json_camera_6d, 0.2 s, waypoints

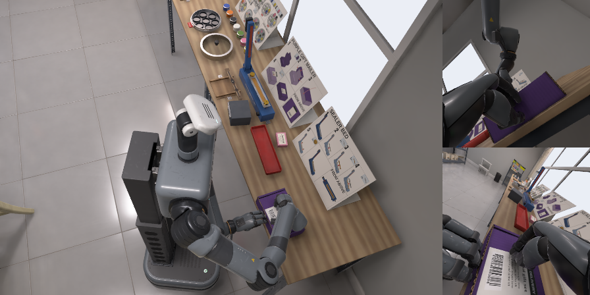R 262 276 1682, -12 39 91, -4 -92 39, 0, tips 16 45 122, 24 52 125, 6 52 124, -13 51 121. L 187 350 1682, 73 8 68, -59 57 57, 20, tips 17 -28 124, 25 -65 125, 6 -65 125, -14 -66 121. Base. Camera 2458, 6 -50 -86
{"right": {"position": [0.262, 0.276, 1.682], "rotation": [-0.992, -0.009, -0.126, -0.041, -0.921, 0.388], "gripper": 0.000, "thumb": [0.016, 0.045, 0.122], "index": [0.024, 0.052, 0.125], "middle": [0.006, 0.052, 0.124], "ring": [-0.013, 0.051, 0.121]}, "left": {"position": [0.187, 0.350, 1.682], "rotation": [0.338, 0.820, -0.461, -0.591, 0.566, 0.574], "gripper": 0.020, "thumb": [0.017, -0.028, 0.124], "index": [0.025, -0.065, 0.125], "middle": [0.006, -0.065, 0.125], "ring": [-0.014, -0.066, 0.121]}, "base": [0.000, 0.000, 0.000]}

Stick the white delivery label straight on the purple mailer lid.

{"right": {"position": [0.237, 0.285, 1.680], "rotation": [-0.991, -0.013, -0.135, -0.041, -0.920, 0.390], "gripper": 0.000, "thumb": [0.018, 0.052, 0.119], "index": [0.023, 0.045, 0.122], "middle": [0.006, 0.051, 0.123], "ring": [-0.013, 0.051, 0.121]}, "left": {"position": [0.187, 0.350, 1.682], "rotation": [0.338, 0.820, -0.461, -0.591, 0.566, 0.574], "gripper": 0.021, "thumb": [0.017, -0.028, 0.124], "index": [0.025, -0.065, 0.124], "middle": [0.006, -0.065, 0.125], "ring": [-0.015, -0.066, 0.121]}, "base": [0.000, 0.000, 0.000]}
